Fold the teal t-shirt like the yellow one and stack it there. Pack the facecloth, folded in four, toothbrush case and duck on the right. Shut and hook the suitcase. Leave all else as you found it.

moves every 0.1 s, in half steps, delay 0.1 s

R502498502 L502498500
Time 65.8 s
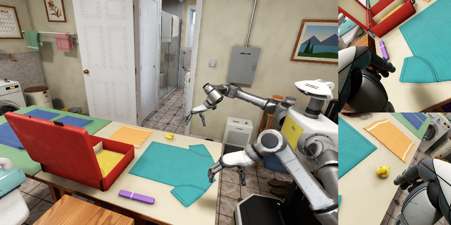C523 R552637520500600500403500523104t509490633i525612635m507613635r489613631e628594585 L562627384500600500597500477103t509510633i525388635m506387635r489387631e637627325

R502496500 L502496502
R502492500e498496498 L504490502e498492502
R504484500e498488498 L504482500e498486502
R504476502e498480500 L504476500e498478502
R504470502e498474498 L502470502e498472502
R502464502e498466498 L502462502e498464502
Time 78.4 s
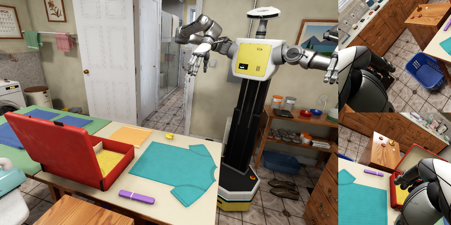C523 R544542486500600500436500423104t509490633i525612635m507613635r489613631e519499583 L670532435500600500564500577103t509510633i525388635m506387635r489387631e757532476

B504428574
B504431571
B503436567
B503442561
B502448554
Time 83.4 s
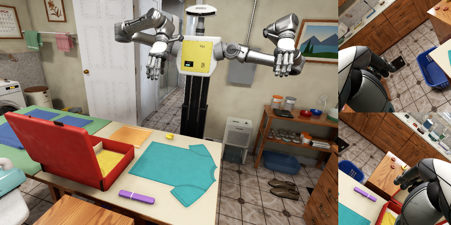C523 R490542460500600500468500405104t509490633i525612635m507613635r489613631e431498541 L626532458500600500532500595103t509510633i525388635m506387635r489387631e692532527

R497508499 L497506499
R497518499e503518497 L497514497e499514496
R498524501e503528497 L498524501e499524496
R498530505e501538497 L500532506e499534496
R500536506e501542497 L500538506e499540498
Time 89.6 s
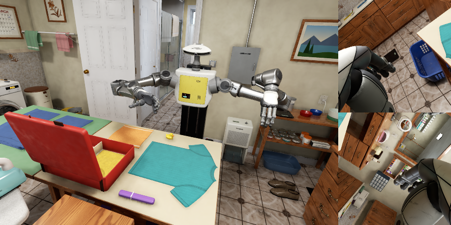C523 R470593452480534408597492476104t509490633i525612635m506613635r489613631e409595575 L626594458500600500532500595103t509510633i525388635m506387635r489387631e692594527

R514606554582520455500e509530490
R531598572578514463500e511530490
R541590588576508470500e510526492
R546578596572502475500e508522493
R545564601568496481500e509518490
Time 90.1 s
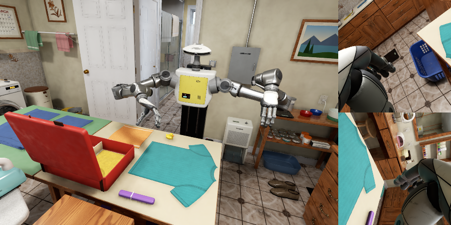C523 R478617471490584446591486460104t509490633i525612635m506613635r489613631e411603575 L626594458500600500532500595103t509510633i525388635m506387635r489387631e692594527

R543550600561492487500e509520490
R538536597554490490500e508514493
R530526589546490493500e506512494
R523518579539490495500e506510494
R518512566533490497500e508512491
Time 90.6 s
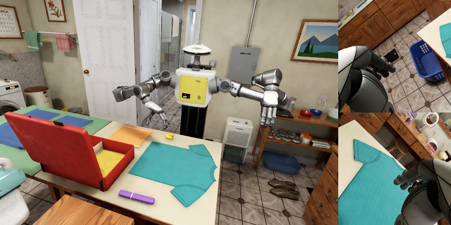C523 R487628496499599487593496463104t509490633i525612635m506613635r489613631e412607574 L626594458500600500532500595103t509510633i525388635m506387635r489387631e692594527

R511506551525492500500e506508492
R508502535517494500500e502504495
R503500520508496499500e504502494
Re501498497
hold
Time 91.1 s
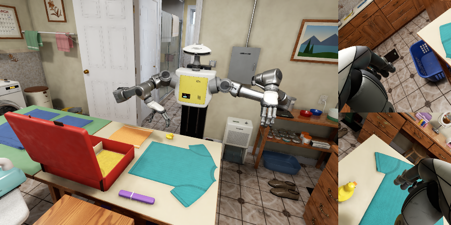C523 R489629505500600500595500468104t509490633i525612635m506613635r489613631e413608574 L626594458500600500532500595103t509510633i525388635m506387635r489387631e692594527

hold
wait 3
R499498504
hold
hold
R499498503
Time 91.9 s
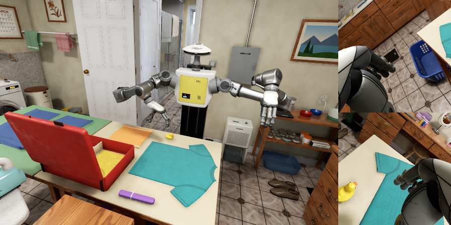C523 R489629505500600500595500468104t509490633i525612635m506613635r489613631e413608574 L626594458500600500532500595103t509510633i525388635m506387635r489387631e692594527

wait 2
Li499500500m500502500
Li497500500m499521498r499511501
Li494500500m499547484r499545493
Li493500500m500558458r500563468
Lm501542454r501554444
Li497500500m501518467r502525449
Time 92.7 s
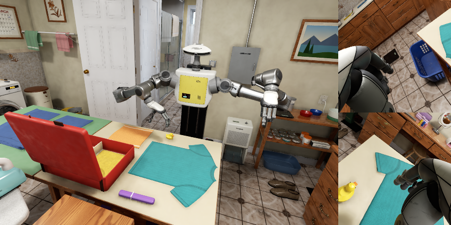C523 R489629505500600500595500468104t509490633i525612635m506613635r489613631e413608574 L626594458500600500532500595074t509510633i517389635m506451592r489455589e692594527

Lm501504487
Lm500502493
Lm500500495r500500498
Ri499500500m500498500 Lm500500496
Ri497500500m499479498r499489501
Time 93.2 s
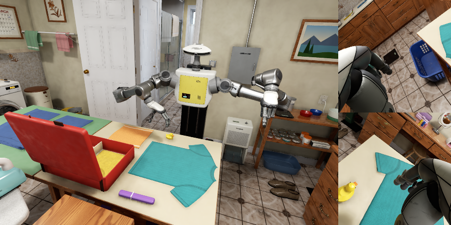C523 R489629505500600500595500468104t509490633i524612635m506611635r489613631e413608574 L626594458500600500532500595073t509510633i516388634m506453581r489456572e692594527

Ri494500500m499453484r499455493
Ri493500500m500441458r500437468
Rm501458454r501446444
Rm501482466r502475449
hold
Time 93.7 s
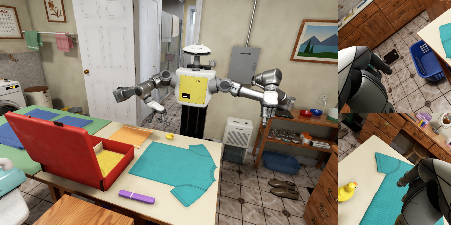C523 R489629505500600500595500468073t509490633i517611635m506548586r489543576e413608574 L626594458500600500532500595073t509510633i516388634m507453580r489456572e692594527

Rm500499493
Rm500500495r500500498
hold
hold
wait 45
L493504504500504500500
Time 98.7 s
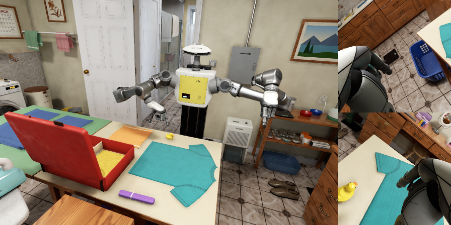C523 R489629505500600500595500468073t509490633i517611635m506547580r489543572e413608574 L626594458500600500532500595073t509510633i516388634m507453580r489456572e692594527

L471526508504516499500e489518487
L434564518509536497500e473542471
L390598536514562497500e456566458
L347620559515586499500e438584447
L316624586512602504500e420592441
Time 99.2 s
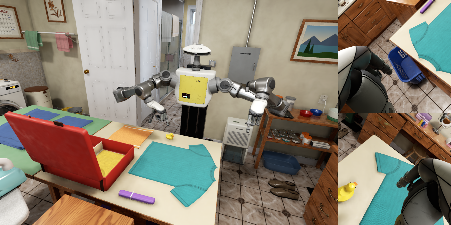C523 R489629505500600500595500468073t509490633i517611635m506547580r489543572e413608574 L606613464504600508566491574073t509510633i516388634m507453580r489456572e684606519

L303614616509610508500
L311594634506610513500
L338568638503600516500
L378544620501580516500e419552467
L425524585501554515500e447528480
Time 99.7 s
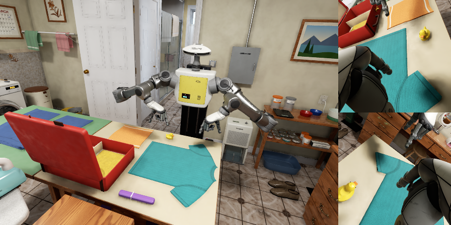C523 R489629505500600500595500468073t509490633i517611635m506547580r489543572e413608574 L561636496504600508600497491073t509510633i516388634m507453580r489456572e661624505

L466508543501526508500
L491502516
hold
hold
L501498502501500502500
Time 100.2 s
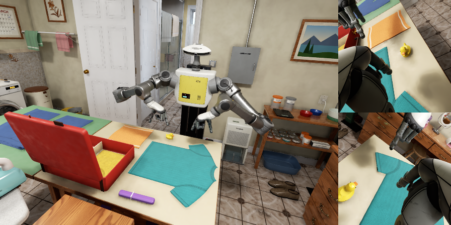C523 R489629505500600500595500468073t509490633i517611635m506547580r489543572e413608574 L558636499502600509599499484073t509510633i516388634m507453580r489456572e658626504

hold
hold
hold
R501506502t501505501i500497501 L501504502t501495501i500507501
R501514502t501508501i499493501 L501510502t501492501i500511501
R501522502t502511500i500490500 L501516502t502489501i500512501
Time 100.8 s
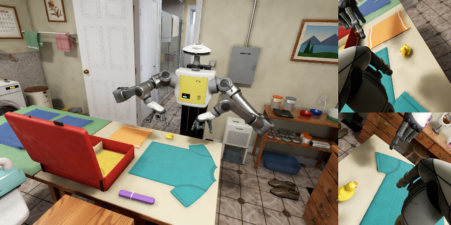C523 R489631505500600500595500468064t510496634i516605636m506547580r489543572e413609574 L558638499501600509599500484062t510504634i516397635m507453580r489456572e658627505

R501524502t502511500i500490500 L501518502t502489500i500510500
R501530502t502510500i500491499 L501522502t502491500i500510500
R501532502t502509500i500491500 L501524502t502491500i500511500
R501534502t502510500i500490500 L501524504t502491500i500511500
R501536502t502511500i500489500 L501526504t502490500i500505500
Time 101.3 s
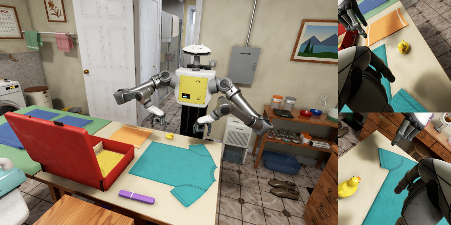C523 R489639505500600500595500468040t512512634i517589636m506547580r489543572e413613576 L558644499501600509599500484039t512489634i516413635m507453580r489456572e659630508

R501538502t500503500i500496500r500500499 L501528502t502491500i500505500
R501538502t501514498i501485498m500500498r500500497 L501528502t500498500i500505500r500500499
R501538502t500499500i500499500m501500500r501500500 L501526502t500489499i501517498m500500497r500500497
R501536502t500501500i499500500m500500501r500500501 L501526502t500502500i500501500m500500499r501500500
R501534502t499497501 L501526502t500499500m500500501r500500501
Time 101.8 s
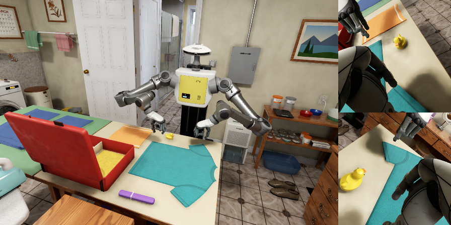C523 R489648505500600500595500468030t513518634i517582635m507547580r489543571e415618579 L558651499501600509599500484023t514479634i517425635m507453578r489456570e660634511

R501532502 L501524502m500500502
R501530502 L501522502
R501528502 L501520502
R501524502 L501516502
R500518500 L501514502
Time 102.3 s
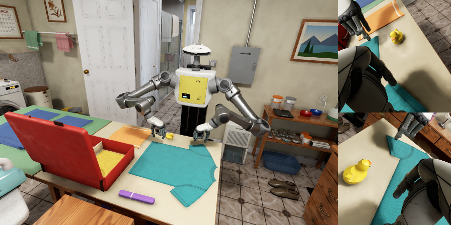C523 R489656505500600500595500468031t513518634i516583635m506547580r489544572e416622581 L558657499501600509599500484029t513481634i516417636m507453580r489456572e660636514

R498510501
hold
hold
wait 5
R501502504 L501502504
R503506503 L501506504
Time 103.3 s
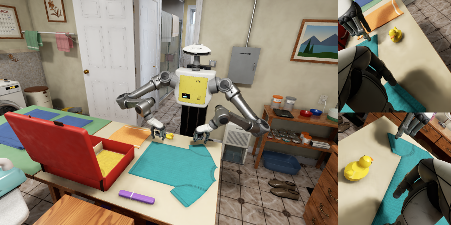C523 R489658505500600500595500468031t513518634i516583635m506547580r489544572e416623581 L558658500501600509599500484029t513481634i516417636m507453580r489456572e660637514

R503512501 L501510504e497512510
R501514502 L501512502501500502500
R501514502499500498500 L501514502
R501514504 L501516502
R501516502 L501516502
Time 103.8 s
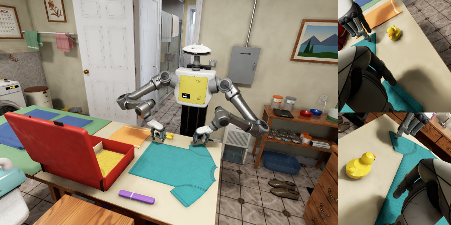C523 R489662505501600500595499468031t513518634i516583635m506547580r489544572e417625583 L558662500501600509599501484029t513481634i516417636m507453580r489456572e660639517

R501516502 L501514502499500503500
R503512501 L501512504
R503508503499500498500 L501510504
R501504502
hold
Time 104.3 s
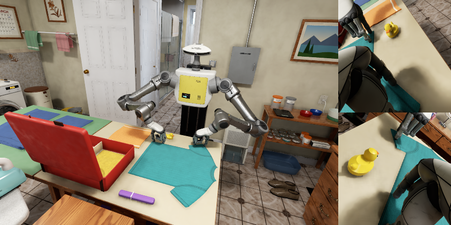C523 R489665505502600500595498468031t513518634i516583635m506547580r489544572e418627584 L558664500500600509599502484029t513481634i516417636m507453580r489456572e661641519

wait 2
L503500501
R501500502
R501502502 L501502502
hold
R501500502
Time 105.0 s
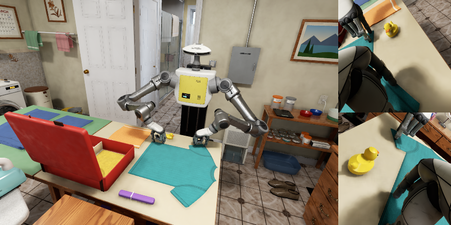C523 R489665505502600499595498468031t513518634i516583635m506547580r489544572e418627584 L559665500500600509599502484030t513481634i516417636m507453580r489456572e661641519

L501500502
hold
hold
R501500502
Rt500501500 L501502502
R501502502
L501504502
Li500499500
hold
hold
hold
Li499499500
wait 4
R503502501t500503500i500497500 Lt500498500i500503500
R504502501t501505500i500495500 Lt501495500i501505500
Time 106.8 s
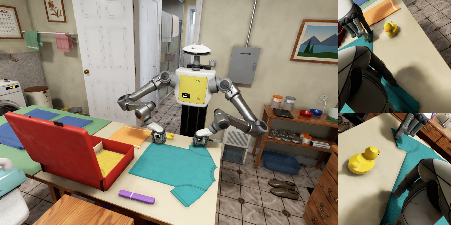C523 R489665505502600499595498468030t513518634i516583635m506547580r489544572e418627583 L559665500500600509599501484030t513481634i516417635m507453580r489456572e661641519

R506500500
R506500500t501505500i500495500 Li500505500
R506502500t501504500i500495500 L499502503t501496500i500505500
R506502500t501504500i500495500 Li500505500
R506500500t501505500i500495500 Lt501496500i500505500
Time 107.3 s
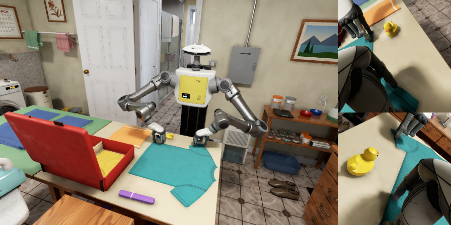C523 R490665505502600500595498468023t514522634i516576635m506547580r489544572e418627583 L558665500500600509599502484023t514477634i516423636m507453580r489456572e661641519

R506502500t501505500i500495500 Lt501496500i500505500
R508502499t501506500i500495500 Lt501496500i500506500
Rt501506500i500495500 Lt501496500i500506500
R508502499t501506500i500495500 Lt501496500i500506500
R508502499t500502500i500494500 Lt500496500i500507500
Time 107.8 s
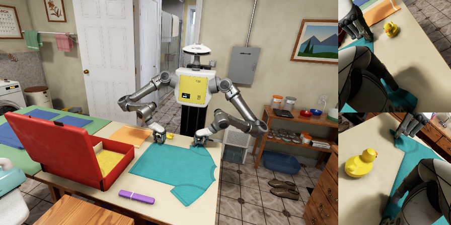C523 R492665504501600499595499468017t514525635i517569636m506547580r489544572e419628582 L558665500500600509599502484015t515473634i516430636m507453580r489456572e661641519

R508502499i500494500 L500502500t501496500i501507499
R508502499t501503499i501494500 Lt501496500i501508499
R508502499i501494500 Lt501496500i501507500
R508502499i501494500 Lt501496500
R508502499i500494500 L501502502t501495500i501506500
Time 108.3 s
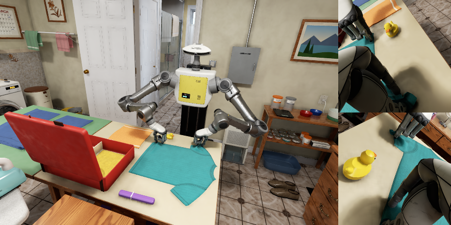C523 R493665504501600500595499468015t514522635i518561636m506547581r489544572e420628581 L558665500499600509599502484005t516467634i517438636m507453580r489456572e660641519

Ri501493499 Lt501495500i501507499
Ri501493498 Lt501495500i501508499
R504502501t501511498i501493498 Lt501495500i501507498
Rt503525494i503483492m500500497r500500497 Lt501495500i501506498
Rt504537488i505473485 Lt501494500
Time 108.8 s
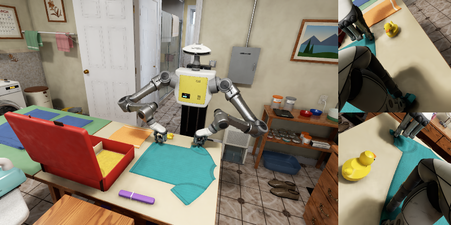C523 R494665504501600500595498468000t516534633i520545632m506547579r489544570e420628580 L558665500500600509599502484000t516463635i518446635m507453580r489456572e660641519

Rt504535487i506473484m500500496r500500497 Lt501492498i501509497
Rt503529488i505478486m500500497r500500497 Lt503478492i504521490m500500497r500500497
Rt503529488i505478486m501500497r500500497 Lt504466485i507533482
Rt500500502i498509504m500500504r500500503 Lt505463482i508536478m500500496r500500497
Rt500503501i498508503 Lt505463482m500500497r500500497
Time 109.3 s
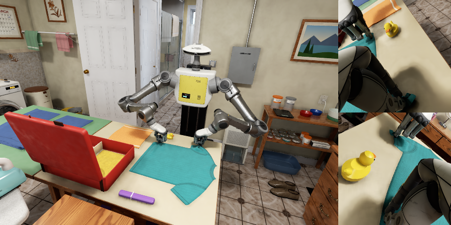C523 R494665503502600499595498468000t516535634i519547633m507547578r489543568e420629580 L558665500500600509599502484000t516462635i518447635m507453577r489456568e660641519

Rt501505501 Lt505463482m500500497r500500497
Rt501507500 Lt505463482m500500497r500500497
R501498502 L501498502t505463482m500500497r500499497
Rt501507500 Lt505464482m500500497r500499497
Rt502514496i502491497m500500499r500500499 Lt505464482m500500497r500499497
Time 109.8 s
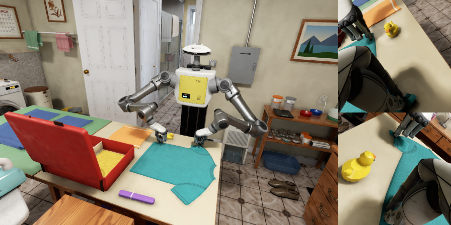C523 R494665504502600500595498468000t516538635i518552635m506547580r489544571e420628580 L558665500500600509599502484000t517461635i518447635m507453572r489456564e660641519

Rt503526489i504478489m500500496r500500497 L501500502t505463482m500500497r500499497
Rt505536482i507468481 Lt505463483m500500497
Rt505536482i507467479m500500497r500500497 Lt505463483m500499498r500499498
Rt505536483i507468480m500500497r500500497 Lt505463483m500499498r500499499
Rt505536482i507468480m500500497r500500497 Lt505463483m500499499
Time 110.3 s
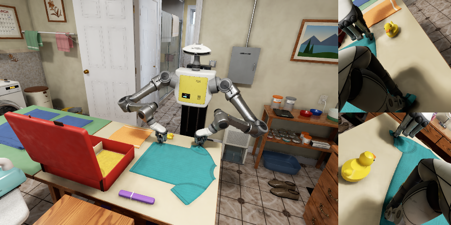C523 R494665504502600499595498468000t517541634i519550634m506548576r489544567e420628580 L558665500500600509599502484000t516462635i518447635m507452568r489454560e660641519

Rt505536483m500500497r500501497 Lt505463483
Rt503530487i505475486m500500499r500500499 Lt505463483
R500496500t500507496i501499497m500500503r500500503 Lt505463482
R500494500t497485500i498525502m500500506r500499506 Lt505463482
R501492502t496477500i497534502m500500506r500500506 Lt505463483
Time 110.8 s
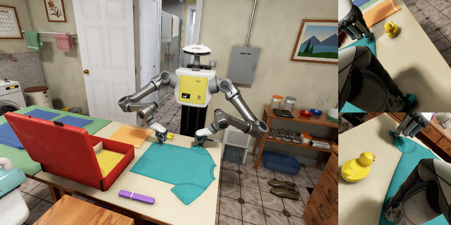C523 R494664503502600500595498468002t516536634i518562635m506547578r489543569e420628580 L558665500500600509599502484000t516462635i518447635m507452568r489454560e660641519

R501490502t496478501i497526502m500500504 Lt505463483
R501490502i499513500 Lt505463483
R501490502 Lt505463483
R499492503 Lt505463483
R499492503 Lt505463483
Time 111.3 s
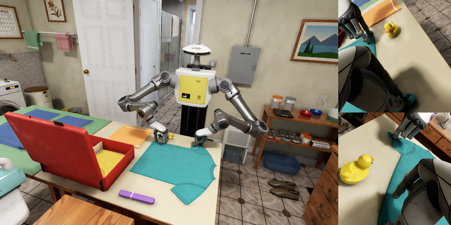C523 R494663503502600499595498468030t513518634i516583636m506547580r489544571e419627580 L558665500500600509599502484000t516462635i518447635m507452568r489454560e660641519

R499492503 Lt505463482
R497492503 Lt505463482
R495494504 Lt505463483
R493496504 Lt505463483
R493496504 Lt505463483
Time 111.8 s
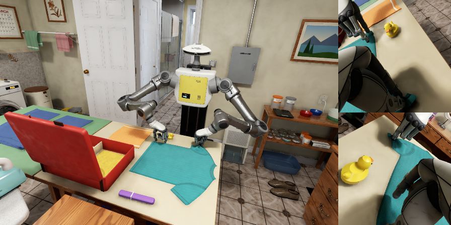C523 R493661504502600499595498468031t513518634i516583636m506547580r489544571e418626580 L558665500500600509599502484000t516462635i518447635m507452568r489454560e660641519

R493496504 Lt505463483
R493496504 Lt505463483
R493496504 Lt505463483
R495496504 Lt505463483
R497498503 Lt505463483
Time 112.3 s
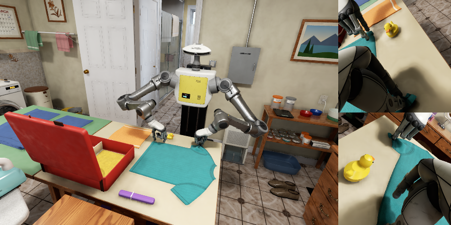C523 R491661505502600499595498468031t513518634i516583636m506547580r489544571e417625582 L558665500500600509599502484000t516462635i518447635m507452568r489454560e660641519

Lt505463483
Lt505463483
Lt505463483
Lt505463483
Lt505463483
Lt505463483
Lt505463483
Lt505463483
Lt505463483
Lt505463483
Lt505463483
Rt501504500i500497500 Lt505463483
R494498502t501503500 Lt505463483
R487500505t501511498i501490498m500500499r500500499 Lt505463483
R481500506t500502500i499497500m500499500r500499500 Lt505463483
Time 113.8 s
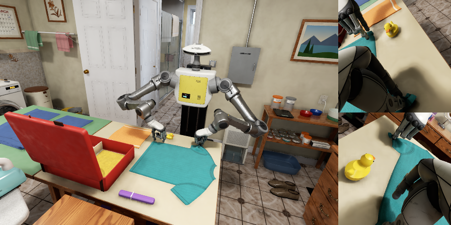C523 R489661505502600499595498468021t514525634i517577635m506547580r489544571e417625583 L558665500500600509599502484000t516462635i518447635m507452568r489454560e660641519

R480502509499500498500t500502500i500497500 Lt505463483
R480502509t501510498i501489498m500500498r500500499 Lt505463483
R481504506499502498500t500500501i500499500m500501500r500500501 Lt505463483
R485504505t499498500i499502500r500500501 Lt505463483
R489506504499500498500t499494501i499507501m500500502 Lt505463483
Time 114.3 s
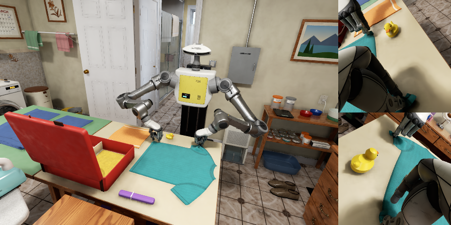C523 R484662506503600499594496467018t515527634i517574635m507547579r489543571e415624587 L558665500500600509599502484000t516462635i518447635m507452568r489454560e660641519

R493510504 Lt505463483
R495514504 Lt505463483
R497514503 Lt505463483
R499512503 Lt505463483
Lt505463483
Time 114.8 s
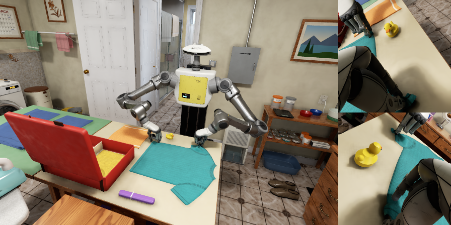C523 R483665507504600499594496467021t514525634i517577635m507547580r489543572e415625589 L558665500500600509599502484000t516462635i518447635m507452568r489454560e660641519

Lt505463483
Lt505463483
Lt505463483
R503500501t500502500i499499500 Lt505463483
R504500501t501505500i500495500 Lt505463483
R506500500i500492500 Lt505463483
R506500500t501505500i500495500 Lt505463483
R508500499t501504500i500495500 Lt505463483
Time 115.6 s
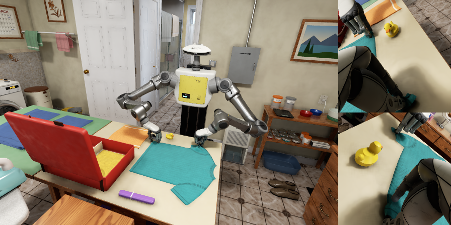C523 R484665506504600499594496467016t515527634i517572636m507547580r489543572e415625588 L558665500500600509599502484000t516462635i518447635m507452568r489454560e660641519

R508500499t501504500i500496500 Lt505463483
R508500499t501505500 Lt505463483
R508500499t501505500 Lt505463483
Rt501513497i502487496m500500498r500501498 Lt505463483
R504500501t502522493i504478492m500500496r500500497 Lt505463483
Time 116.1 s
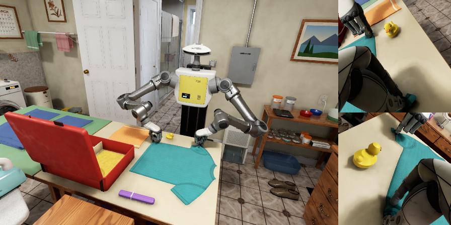C523 R485665506504600499594496467009t515532634i517567635m507547580r489543572e416626587 L558665500500600509599502484000t516462635i518447635m507452568r489454560e660641519

Rt501519493r500500497 Lt505463483
Rt500509497i501492497m500500497r500500497 Lt505463483
R503498501t500504499i500497500m500500497r500500497 Lt505463483
Rt499501500i499499501m500500497r500500497 Lt505463483
Rt499499500i499501501m500500497r500501497 Lt505463483
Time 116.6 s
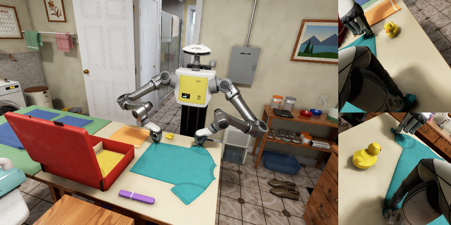C523 R485665506504600499594496467000t517540633i519557633m507547575r489544567e416626587 L558665500500600509599502484000t516462635i518447635m507452568r489454560e660641519

Rt499500500m500500497r500501497 Lt505463483
Ri500501501m500501498r500501498 Lt505463483
Rt500499501i500502501m500501500r500501500 Lt505463483
Rm500500502r500500502 Lt505463483
Rm500499504r500499503 Lt505463483
Rr500499503 Lt505463483
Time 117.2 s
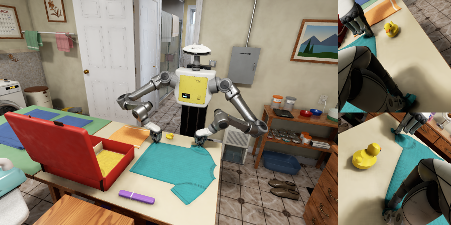C523 R485665506504600499594496467000t516538634i518559635m507548573r489545565e416626587 L558665500500600509599502484000t516462635i518447635m507452568r489454560e660641519

Rt500504499i500497499m500500503r500499503 Lt505463483
Rt501515495i502486495m500501500r500500501 Lt505463483
Rt503526489i505476488m500501498r500501498 Lt505463483
Rt504531485i506472484m500500497r500500497 Lt505463483
Rt504531485m500500497r500501497 Lt505463483
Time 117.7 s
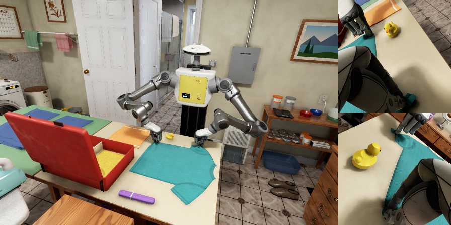C523 R485665506504600499594496467000t517540633i518556634m507548574r489544566e416626587 L558665500500600509599502484000t516462635i518447635m507452568r489454560e660641519

Rt504531485m500500497r500501497 Lt505463483
R503500501t504531485i506472484m500500497r500501497 Lt505463483
Rt504531485m500500497r500501497 Lt505463483
Rt504531485m500500497 Lt505463483
R503498501t504532485m500501497r500501498 Lt505463483
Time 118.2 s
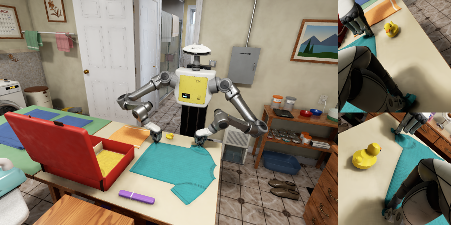C523 R486665506504600499594496467000t517541633i518556634m507548570r489546562e416626587 L558665500500600509599502484000t516462635i518447635m507452568r489454560e660641519

Rt504532485 Lt505463483
Rt504532485 Lt505463483
Rt504532485i506471484 Lt505463483
Rt504532485 Lt505463483
Rt504532485 Lt505463483
R502498499t504533485 L500498500t505463483
R501494497t504533484i506471483 L499492496t505463483
R501490496t504533484i506470483 L497484492t505463483
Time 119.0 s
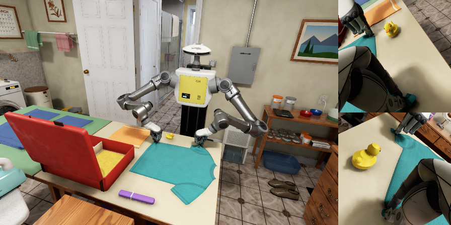C523 R486665506504600499594496467000t517541634i518556634m507549568r489546560e416626586 L558665500500600509599502484000t516462635i518447635m507452568r489454560e660641518

R500486494t504533484 L498478488t505463483
R499482492t504533484 L497474486t505463483
R499480490t504533484 L495470485t505463483
R498478488t504534484i506471483 L495470485t505463483
R498474488t504534484 L495470485t505463483
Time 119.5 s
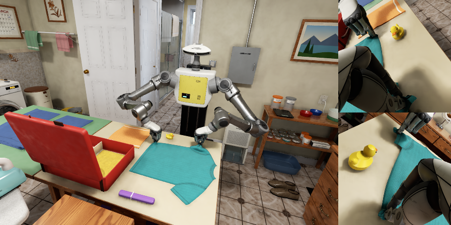C523 R485663504504600499594496467000t517540634i519554634m507549568r489546560e416624585 L556659496500600509599502484000t516462635i518447635m507452568r489454560e658637513

R499470485t504535484 L497474486t505463483
R499468485t504535483i506470483 L498476488t505463483
R499470485t504535483 L499482492t505463483
Rt504533484 L501490496t505464483
Rt504533484 Lt505464483
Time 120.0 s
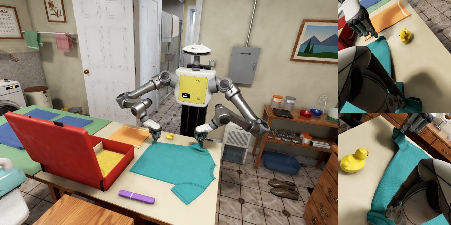C523 R485658501504600499594496467000t517543634i519551634m507549568r489546560e416622582 L556653493500600509599502484000t517461635i518447635m507452568r489454560e657634510

Rt504533483i506471483 Lt505464483
Rt504534483 Lt505464483
Rt504534483 Lt505464483
Ri506472483 Lt505464483
R501498502t506529486i505476486m500500499r500501499 Lt505464483
R501496502500506500500t503516492i502489494m500500501r500500501 L499496498t505464483
R501492504500514500500t498487500i499520503m500498507r500498506 L498492494502502499500t505464483
